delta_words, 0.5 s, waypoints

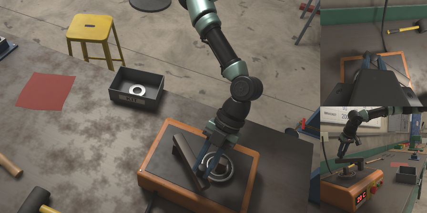R 127 636 270, -34 82 -47, -81 0 59, 21. Camera 867, 2 80 60, 100 -3 0

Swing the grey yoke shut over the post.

R right 34 away 22 ccw 20 close 6
